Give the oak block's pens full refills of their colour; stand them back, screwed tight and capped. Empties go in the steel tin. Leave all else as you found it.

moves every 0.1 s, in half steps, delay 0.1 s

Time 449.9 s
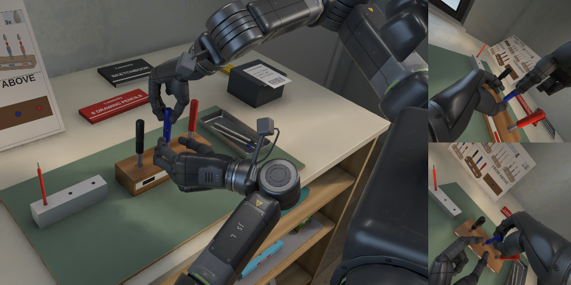C536 R490608411500600501415499553006t516535624i524555625m507556625r490543556l478542551e570557452 L494618404453521586588500548025t515473625i524433626m506434626r490460566l479461560e499643319

R501516498
hold
hold
hold
hold
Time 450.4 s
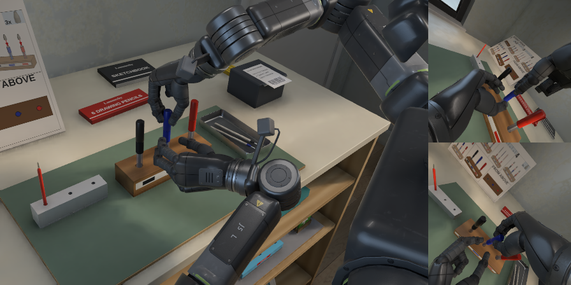C536 R490608411499600501415499553006t516535624i524555625m507555625r490543556l478542551e570558452 L494618404453521586588500548025t515473625i524433626m506434626r490460566l479461560e499643318

hold
hold
hold
R500498498500500500500
hold
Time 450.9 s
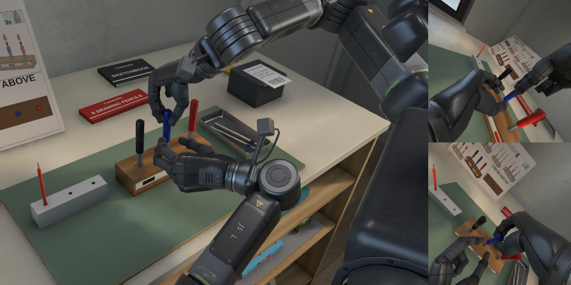C536 R490608411499600501415499553006t516535624i524555625m507555624r490543556l478542551e570558452 L494618404453521586588500548025t515473625i524433626m506434626r490460566l479461560e499643318

hold
hold
hold
R501498498
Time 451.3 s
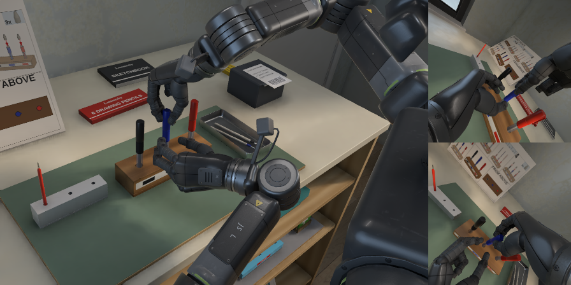C536 R490608412499600501416498553006t516535624i524555625m507556625r490543556l478542551e570558452 L494618404453521586588500548025t515473625i524433626m506434626r490460566l479461560e499643318

hold
hold
hold
R501506496t501518494i498493498m499490495 L513498509e498488517
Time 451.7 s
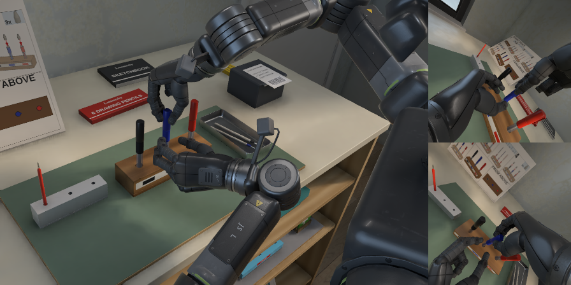C536 R490608412499600501415499553006t516535624i524555625m507556625r490543556l478542551e570557452 L494618404453521586588500548025t515473625i524433626m506434626r490460566l479461560e499643319

R503514495500502498500t500508498i499497499m499496498 L526498522e498478533
Rt500499500i500500499m500501500 L542498537e515480550
R503512497t500499500i500501500 L548498544e534488551
Rt500499500i500502500m501502501 L543498539e536492545
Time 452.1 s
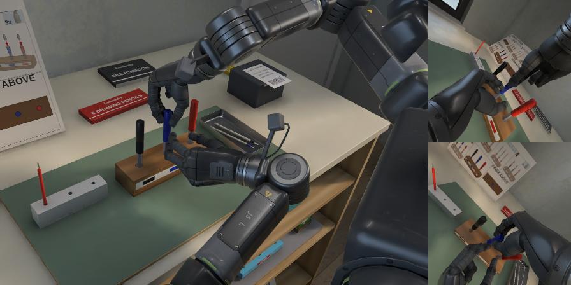C536 R490609411499600501416499554008t515533624i524556625m506556625r490543556l478542551e570558452 L500619410453521586588500548025t515473625i524433626m506434626r490460566l479461560e500640324

R501498498t500499499i500502500m500503500 L533496527
R501480496t500496500i500505500m500506500 L519498512
R501458496t500494500i500508500m500509500r500499502l500500503
R507440502t500496500m500507500r500498506l501498505
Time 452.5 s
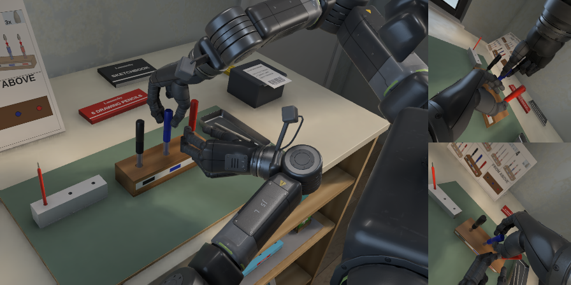C536 R490608411500600500416500554015t515530624i524560625m507561625r490543556l478542551e569558452 L506618415453521586588500548025t515473625i524433626m506434626r490460566l479461560e505639331

R516436515t500499500m500503500r500498504l500499503
R534450535r500498506l501498505 L500498498
R548470552r500499505e572502523
R548486550
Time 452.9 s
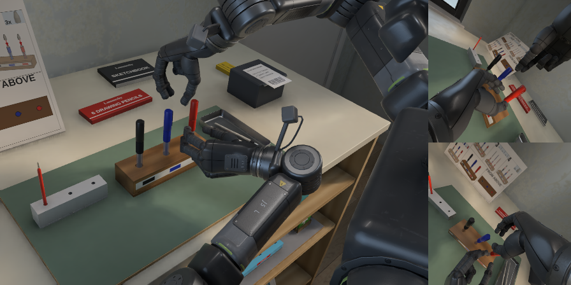C536 R495597416500600500416500554023t515528624i524566625m507566625r490540562l478540557e575555452 L505618415453521586588500548025t515473625i524433626m506434626r490460566l479461560e505639331

R536492536l500500502
R517496516r500500501
R505496503r500500501
hold
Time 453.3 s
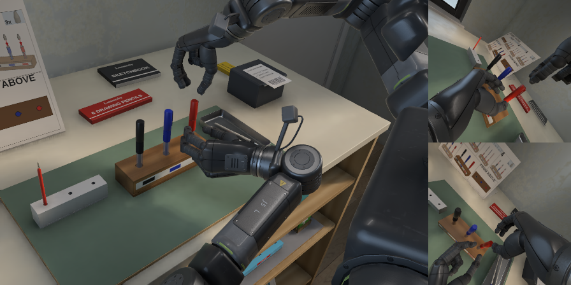C536 R501596423500600500416499554023t515528624i524566625m507566625r490540565l478539559e586556456 L506618415453521586588500548025t515473625i524433626m506434626r490460566l479461560e505639331

hold
R501498498
hold
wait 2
R505512495 L497502513t500498500i499501500m500501500
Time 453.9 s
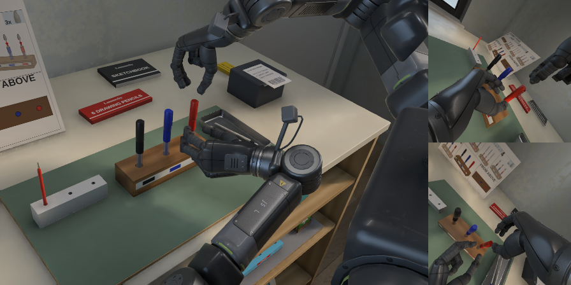C536 R501596423500600500416500554023t515528624i524566625m507566625r490540566l478539560e586556456 L505618415453521586588500548025t515473625i524433626m506434626r490460566l479461560e505639331

R509528494500498500500 L493506529
R511540493498498499500 L489506532
R507542494 L489504523
R505538495 L492502510
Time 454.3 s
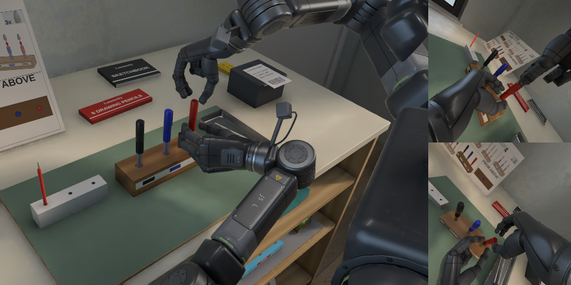C536 R502602423500600499415501553023t515528624i524566625m507566625r490540566l478539560e586559457 L504620420453521586588500548022t515472625i523434626m506434626r490460566l479461560e507638333

R501528496
R501516496
hold
hold
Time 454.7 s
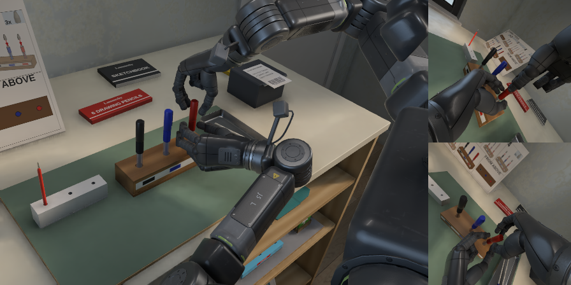C536 R502608422500600499415501553023t515528624i524566625m507566625r490540566l478539560e586562457 L503620421453521586588500548022t515471625i523434626m506434626r490460566l479461560e507638333

hold
Rt500504500i500497500m500495500 Lt500494500i500506500m500506500
hold
Rm500495500 Lt500494500i500507500m500506500
Rt500503500i500497500m500495500 Lt500494500i500507500m500506500
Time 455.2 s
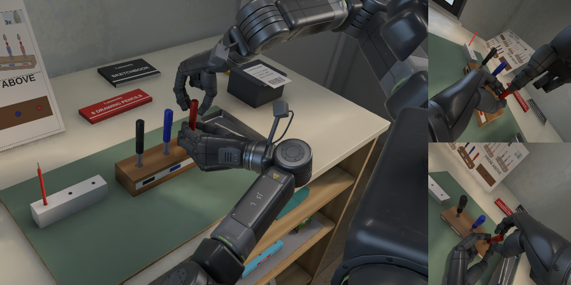C536 R502608422500600499415501553015t516532624i524563625m507561625r490540566l478539560e586562458 L503620421453521586588500548013t515467625i523439626m506439626r490460566l479461560e507638333

Rt499503500m500495500 Lt500497499i500502499m500502499
Ri500497500m500495500 Lt501490497i499504498m500504498r500500499l500499499
Rt500499501i500497501m500501500 Lt502483494i499507497m500506496r500500497l500500497
Rt500499500i500497501 Lt502479492i499509497m499509496l501500497
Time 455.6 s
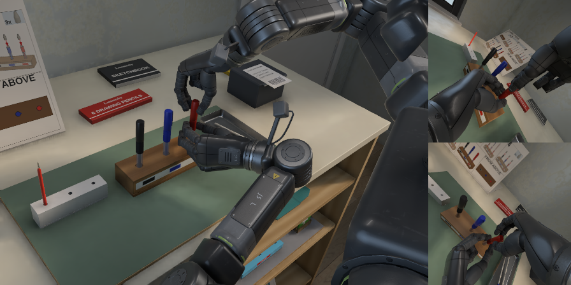C536 R502608422500600499415501553012t515533624i524560625m507558626r490540566l478539560e586562458 L503620421453521586588500548011t515466625i523441626m506441626r490460565l479461559e507638333

Ri500496500 Lr500500497l501500497
Ri500494500 Li498510496m499510496r500500497l501499497
Ri500494500 Li498511496
Rt500504499i500498499m499498499 Lr500500497l500500498
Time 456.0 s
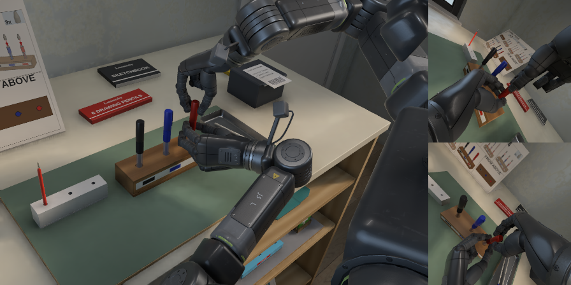C536 R502608422500600499415501553012t515531625i524556626m507560626r490540566l478539560e586562458 L503620421453521586588500548008t515465624i524441625m506441625r490460561l479460555e507638333

Rt501510497i499498498m499496498r500500498l501500498 Lr500499497l500500498
Rt501511497i499498498m499495498r500500497
Ri499496498l501500497
Ri499494498r500500497 Lr500499498l500499498
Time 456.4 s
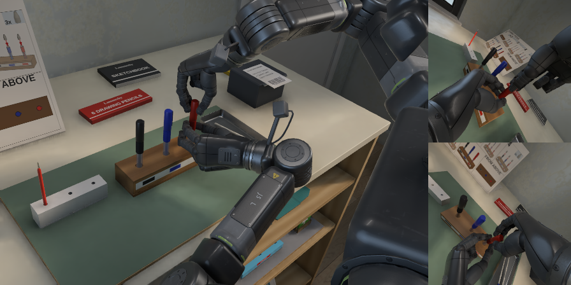C536 R502608422500600499415501553008t515534624i524557625m506557624r490540564l479539558e586562458 L503620421453521586588500548008t515465624i525441626m506441625r490459558l479460553e507638333

Rt501510498m500497499r500500497l500500497
Rt501512497i498493498m500496499
Rr500500497l500500498 Lr499499499l500499499
R500496498t501512496i498492497m500495498l500501498
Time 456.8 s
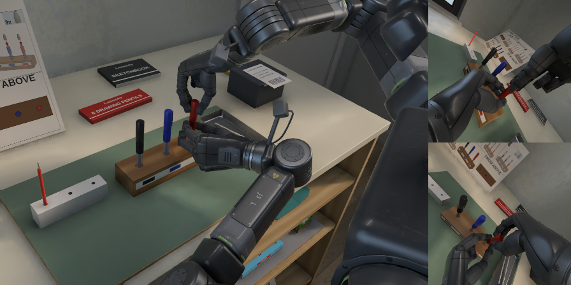C536 R502608422500600499415501553007t515534624i524556626m506556624r491540561l479539555e586562458 L503620421453521586588500548008t515465624i525441626m506441625r490458556l478459551e507638333

R500488498r500501497l500501498
R501480498l500501498e505486497
R501468498t502513496l500501498 L501498498
R500456498500498502500t502515495i498491497m500494497r499501499
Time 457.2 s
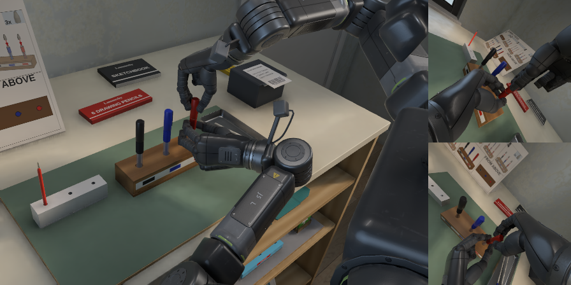C536 R503605422500600499415501553006t515534624i524556625m506556624r491541557l479541552e587560457 L503620421453521586588500548008t516465624i525441626m506441625r490458556l478458551e507639333

R497446505500488500500t502512496i498493497m500496498r499501499l500501499
R497442513500472500500
R492460527500448500500r500501499
R489484540500426500500m500495498
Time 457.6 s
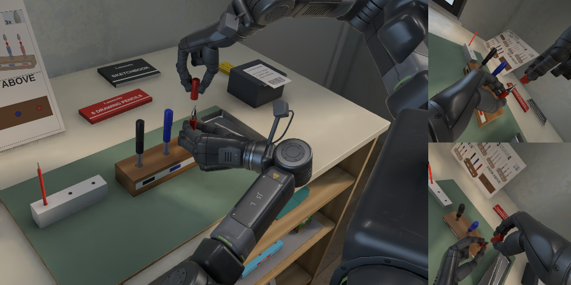C536 R502595424500600499409500541007t515535624i523556625m506556624r490542556l478542551e589558457 L503620421453521586588500548008t516465624i525441626m506441625r490458556l478458551e507639333

R487498547500414500500t501513496i499492497r500501499e534540512
R487500549500410500500t502515495i499491497m500494497e515534509
R487500547500410502500t502516495i498490497m499493497e493530506
R486506545500412502500t502517494m499492496e476530504
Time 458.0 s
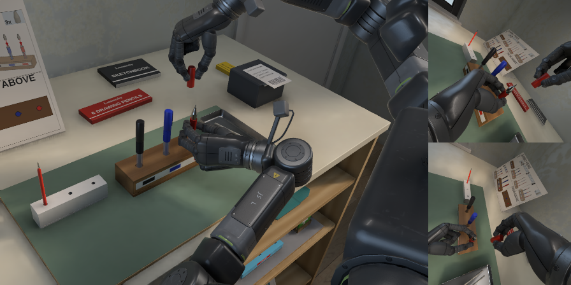C536 R499595434501600499401501483006t515535624i524556625m506556624r490543556l478542551e595565459 L503620422453521586588500548008t515465624i525441625m506441625r490458556l478458551e507638333

R488534536500426502500
R492568525500444502500
R497592513500470500500
R500602502502488500500
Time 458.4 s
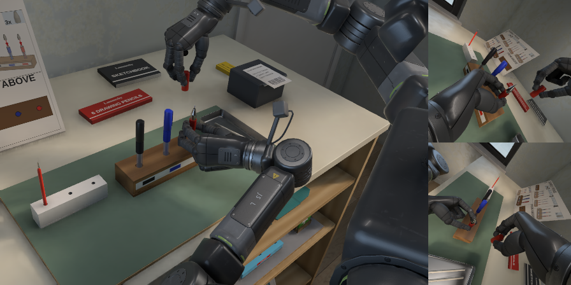C536 R497604441500600499420500441006t515535624i524556626m506556624r490543556l478542551e589572460 L503620421453521586588500548008t516465624i525441626m506441625r490458556l478458551e507638333

R501604498t502514495i498491496m500494497e511536503
R501600496t501511497i499492497m500495498e509532502
R501582498e511528501
R501564498
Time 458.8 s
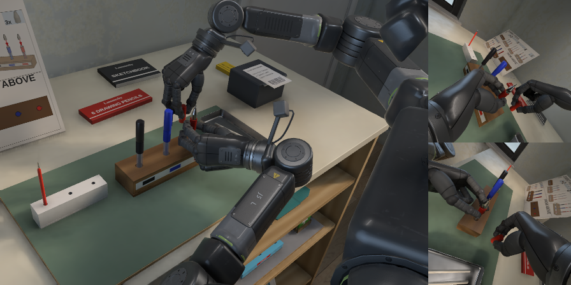C536 R497625441501600500421500439006t515535624i524556626m506556624r490543556l478542551e590580461 L503620421453521586588500548008t515465624i525441625m506441625r490458556l478458551e507638333

R501540498i498493497
R501524496 Li497511496r500499500
R501510496
hold
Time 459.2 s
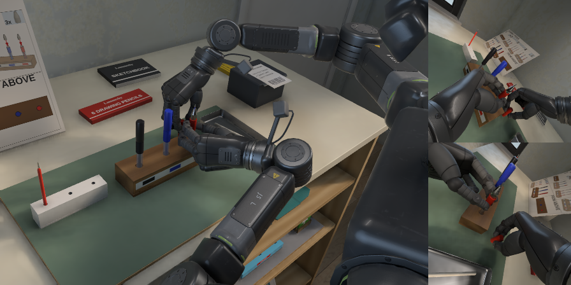C536 R497634441501600500421500439006t515534624i524556625m506556624r490543556l478542551e591584461 L503620421453521586588500548008t515465624i524441626m506441625r490457556l478458551e507638333

Rt502513496
Rt502512496
Rt502513496m500495497
Rt502515495i498492497m500494497
Rt503517494i498491496m500493496
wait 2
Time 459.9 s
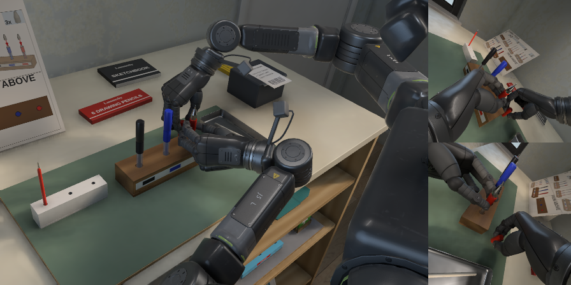C536 R497634441501600500421500439006t515535624i524556625m506556624r490543556l478542551e591584461 L503620421453521586588500548008t515465624i524441626m506441625r490457556l478458551e507638333

Rt501509497i499495498m500496498
Rt499500500i499500500m500499500
Rt500499500i500501500m500501500
Rt500498500i500502500m500502500 Lt501482494
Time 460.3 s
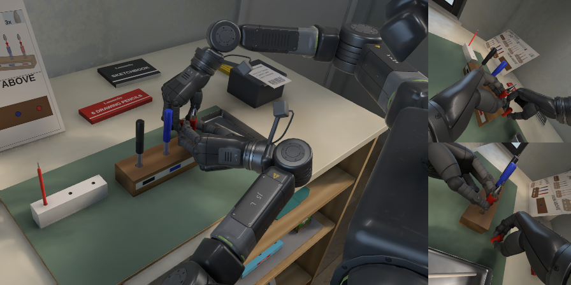C536 R497634441501600500421500439008t515533624i524557625m506556624r490543556l478542551e591584461 L503620421453521586588500548008t515465624i524441626m506441625r490457556l478458551e507638333

Rt500498500i500502500m500503500
R501494498t500498500i500503500m500503500
R501478498t500493500i500509500m500509501r500500503l501498502
R500458498500502502500t500495500r500499504l501497503
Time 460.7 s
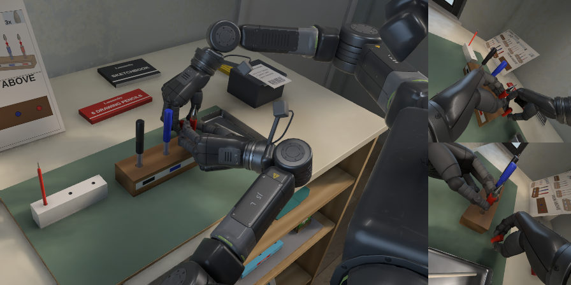C536 R497633441501600500421501439014t515531624i524560625m506560624r490543556l478542551e591584461 L503620421453521586588500548009t515465624i524442625m506441625r490457556l478458551e507638333

R500442498500510500500r500498507l500498505
R501430498500522500500
R500414498500546500500m500501500r500500504l500500503e525456500
R501402498500570500500r500500502
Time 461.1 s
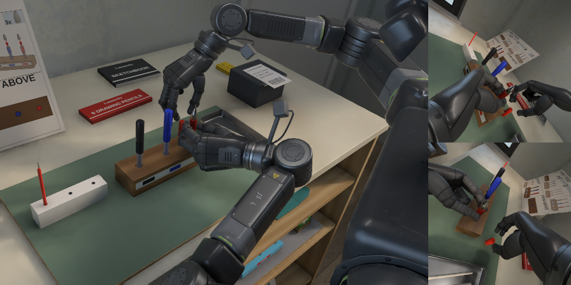C536 R497622441500600500415500448025t515527624i524567625m506567625r490541563l478539556e592580461 L503620421453521586588500548009t515465624i524442625m506441625r490457556l478458551e507638333

R500400494498584499500r500500502l501500502
R501408489495590495500
R500434484487590489500r500500502l500500502
R502460477480588485500r500499501e473456490
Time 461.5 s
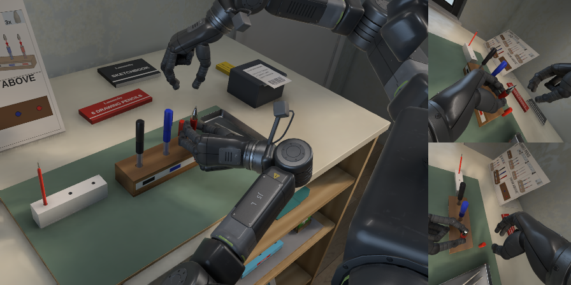C536 R497603440502600497400502503026t515526624i524567625m506567625r490541565l479539558e595570460 L503620421453521586588500548009t515465624i524442625m506441625r490457556l478458551e507638333

R503480472475584482500l500500501e469464491
R507490469472582480500e466468488
R508496467468584479500e466472488
R508496467468584479500
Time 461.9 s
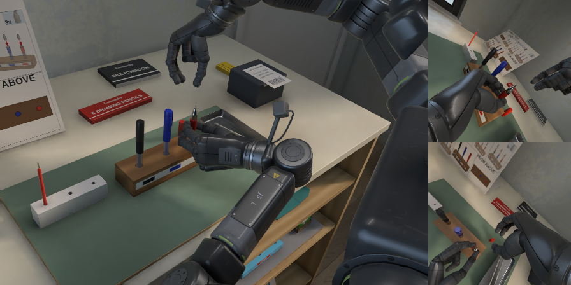C536 R498600434507597475420520556026t515526624i524567625m506567625r490540566l478539559e589562458 L503620421453521586588500548009t515465624i524442625m506441625r490457556l478458551e507638333

R508496465470584479500
R510496465470582481500
R512498464470582481500
R512498466470580481500e481484490
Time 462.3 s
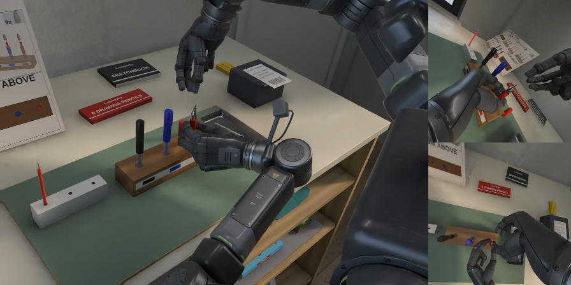C536 R500599427498588453468544584026t515526624i524567625m506567625r490540566l478539559e583558456 L503620421453521586588500548009t515465624i524442625m506441625r490457556l478458551e507638333

R510496467470578481500
R509496471473572482500
R508498475480556486500
R506498482485538491500
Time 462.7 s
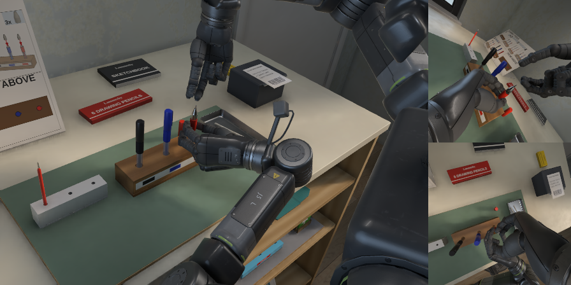C536 R501599421481579441518562577026t515526624i524567625m506567625r490540566l478539559e580556454 L503620421453521586588500548009t515465624i524442625m506441625r490457556l478458551e507638333

R503498489493520496500
hold
hold
hold
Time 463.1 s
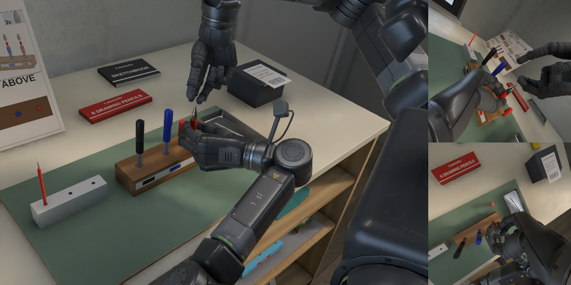C536 R502599419475577441530564571026t515526624i524567625m506567625r490540566l478539559e579556454 L503620421453521586588500548009t515465624i524442625m506441625r490457556l478458551e507638333

R501502498500510500500t500502500i500498500m500499500
R499508496500522500500t501505499i499498500m500498499
R499514496500534500500t500502500m500498500 Lt500481493i498511496m500509496
R499516496500540500500t500503500m500499500
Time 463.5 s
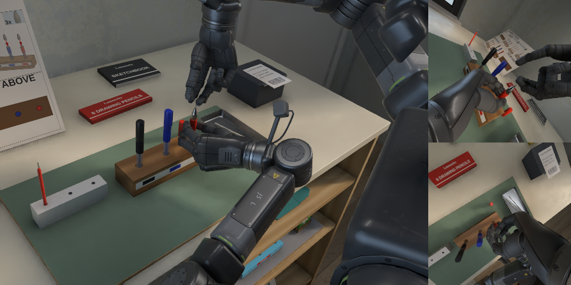C536 R501600419467577445539564566021t515530624i523565625m506566625r490540566l478539559e580556454 L503620421453521586588500548008t515465624i524442625m506441625r490457556l478458551e507638333

R499514496500536500500t500508498i500496499m500496499r500501498l501500498
R499510496500528500500t500499500i501500500m500500501r500501500l501500500
R500514498t500505498i500497499m500497499r500500499l500500499e500500500
R500520498500506500500t500497502i500500501m500500501r500500501l500500501e502502501
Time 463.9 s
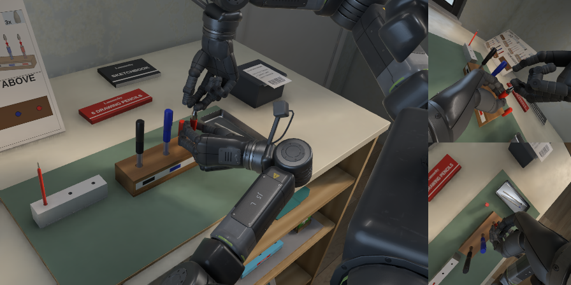C536 R500604419457577452551564557017t515532623i524564625m506564625r490541565l479539559e580556455 L503620421453521586588500548008t515465624i524442625m506441625r490457556l478458551e507638333

R501522498t500502500i500499500m500498499
R501522498t501508498i499497499m500496499r500500498l500501499
R501518498t500498500i500501500m500501501r500500501l500500501
R501516498500492500500i500503501m500504502
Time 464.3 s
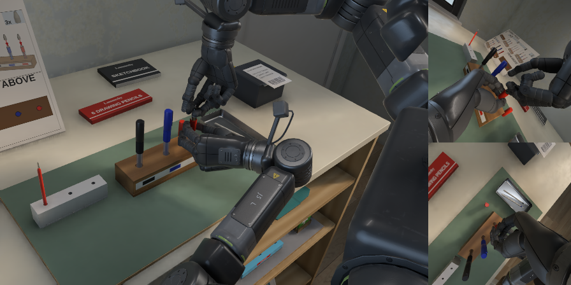C536 R500607419457576452552564556007t516537623i523559624m506558623r490540565l479540558e580557455 L503620421453521586588500548008t514465624i524442625m506441625r490457556l478458551e507638333

R501512496500452500500i501506503m501507504
R503508495500408500500i501506502m501507503
R505508497500384500500i501507502m501508503e486518501
R505508497500376500500i500508502m501509503e481514499
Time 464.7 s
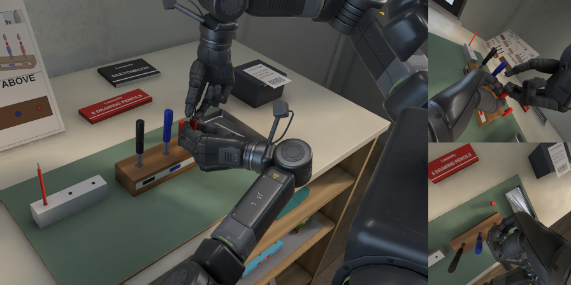C536 R502608419479576439525564572014t515531624i524559625m506559624r490540566l479539560e579560455 L503620421453521586588500548009t514465624i524442625m506441625r490457556l478458551e507638333

R506508499500376498500e474514496
R506506499500376500500i499507502m502510503e470516495
R506506500500378500500i499505501m502511502
R506506500500384500500 Lt502481493
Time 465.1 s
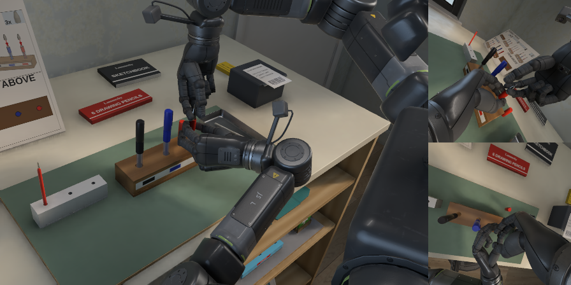C536 R505608419532577444461564566016t515530624i525564626m505560625r490540566l479539560e575562455 L503620421453521586588500548009t515465624i524442626m506441625r490457556l478458551e507638333

R504506501500424498500i498504500m503511502
R502506500500466498500m503511503
Ri498503500
Ri497502500m504511503
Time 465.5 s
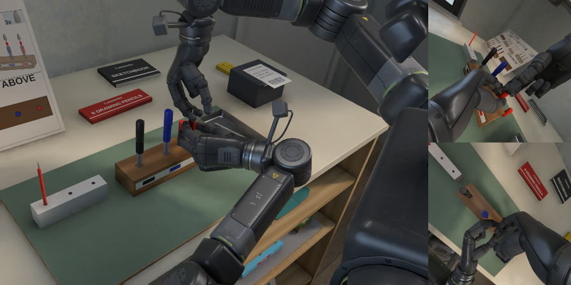C536 R506608420553577464436564543018t515530624i525565626m506562625r490540566l479539560e570563453 L503620421453521586588500548009t515465624i524441626m506441625r490457556l478458551e507638333

hold
R501502498500474498500m504508502
R502498500500430498500i497502501m504507502e482500492 Lt501484494i498510496m500508496
R500492502500394498500 Lt501486496i498509497m500507497
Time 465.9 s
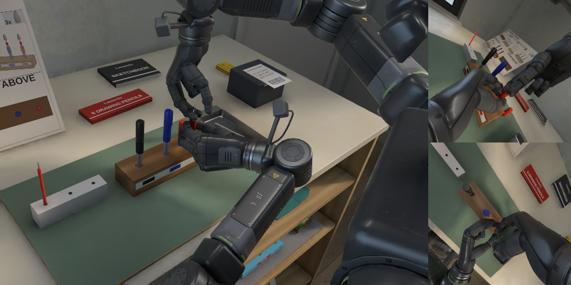C536 R506608421557577470432564535020t515530624i524565625m506565626r490540566l479539560e570564453 L503620421453521586588500548009t515465624i524442626m506441625r490457556l478458551e507638333

R500488502500378500500m504506502 Lt501484494i498510496m500508496
R498490500500380500500i498500500e477502489 Lt501485495i498508497m500506497
R498492500500386500500i498498500m503503501e481498490 Lt501483494i498510496m500507497
R498494499500390500500m502502500e486500493 Lt500481493m500508497
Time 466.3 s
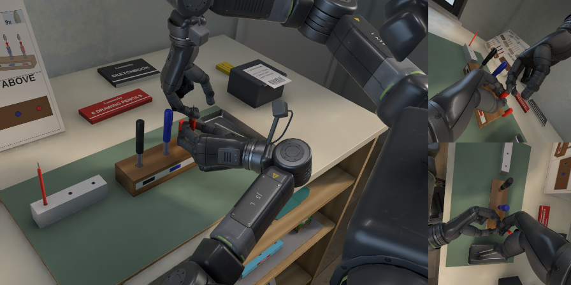C536 R506607424561577521427564476022t515530624i524568626m507567627r490540566l479539560e564564451 L503620421453521586588500548009t516466625i523441625m506441625r490457556l478458551e507638333

R498496499498392500500i497496499m502502500 Li499511496
R495498497500394500500i497495498m501502500
R495498497500396500500i498494498 Lt501481493
R497498497500394500500i497493498m501503501e503508503
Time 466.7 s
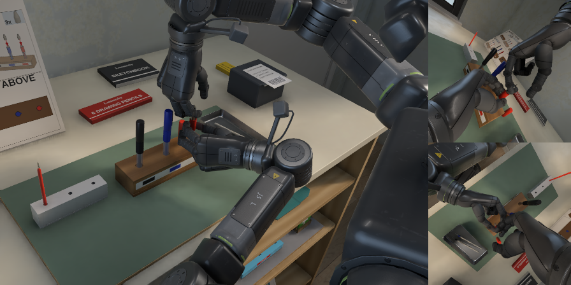C536 R504607425530577557464564433020t515530624i524567626m507563625r490540566l479539560e563565450 L503620421453521586588500548009t515466624i524442625m507441625r490457556l478458551e507638333

R497498497500394500500i498493498
R497498497500396500500i498492498
R495498497500396500500e517510510
R497498497500394500500i497491498m501506502
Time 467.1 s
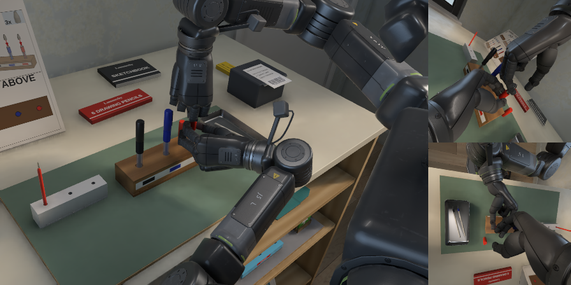C536 R502607425484577562519564425019t515530624i524567626m507561625r490540566l479539560e564567452 L503620421453521586588500548009t515466624i524442625m507441625r490457556l478458551e507638333

R497498495500394500500i497491498m501507502
R497498495500396500500i497490498e524512513
R497498495500396500500i497489497
R499498494500418500500i497489497m501508502
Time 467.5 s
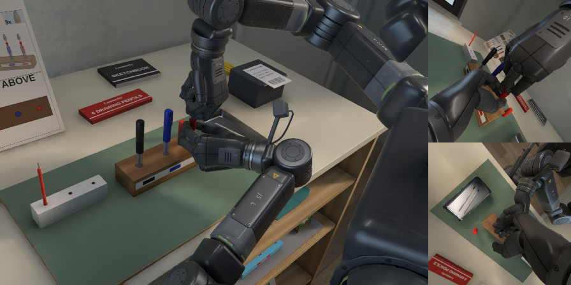C536 R500606424447577535564564458018t515530624i524565626m506562625r490540566l479539560e568569454 L503620421453521586588500548009t515466624i524442625m507441625r490457556l478458551e507638333

R499498496500458500500
Ri497490497
hold
R501500496
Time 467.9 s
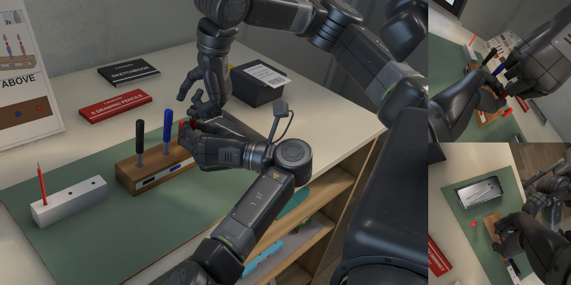C536 R499606423439577519573564478018t515530624i524564626m506563625r490540566l479539560e571570455 L503620421453521586588500548009t515466624i524442625m507441625r490457556l478458551e507638333

R501498496
R501490496i497490496
R501480496m502508502
R501474496i497489496 L500498500500500500500
R501476498498508500500
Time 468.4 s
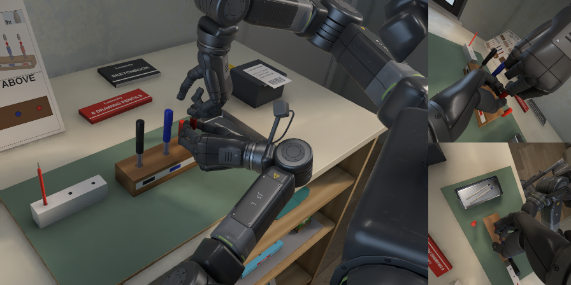C536 R499605423439577519574564478019t515530624i524566626m506564625r490540566l479539560e570570455 L503620421453520586588500548009t516465624i524442625m507442625r490457556l478458551e507638333

R502480500500548500500i497486496e492482494
R502492501500592500500i501502501m500497499e483476488
R502498500500616500500i502508503m499494498
R502500500500622500500i502509503
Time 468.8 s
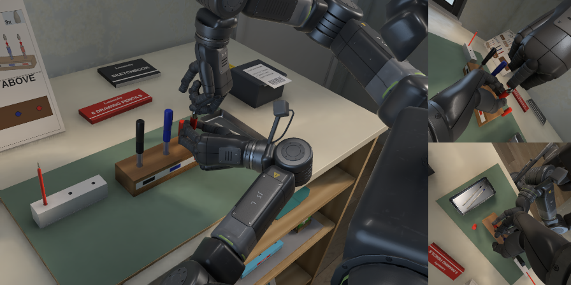C536 R500602424448577537563564456016t515530624i521554622m508570627r490540566l479539560e569567454 L503620422453521586588500548009t516466624i524442625m507442625r490457556l478458551e507638333

R504498499502624500500m499496499
R504498499502622500500i501503501e483484488
R504498499500622500500
R504498499500622502500
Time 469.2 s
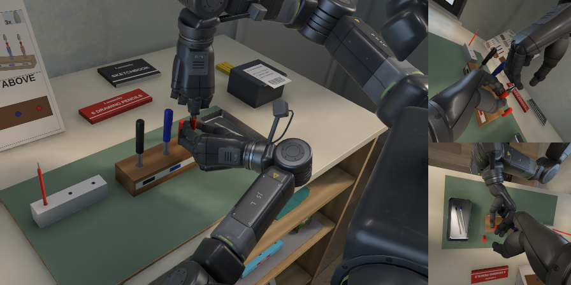C536 R502603425494577564508564424018t515530624i523563625m507563625r490540566l479539560e563564451 L503620422453521586588500548009t516466624i524442625m507442625r490457556l478458551e507638333

R505498497502622501500e499488496
R505498497502622500500
R505498495500622500500
R505498495500622500500e514492505
